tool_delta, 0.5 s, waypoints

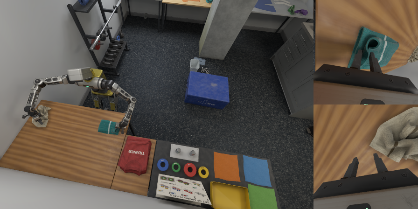R -1237 1421 554, -4 97 -26, -68 16 72, 46. L -417 1500 513, -56 83 0, -83 -56 2, 22. Base. Camera 2361, 2 87 49, 100 -2 0

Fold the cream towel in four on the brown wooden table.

R500500500 L505476468508502487500 B500500500
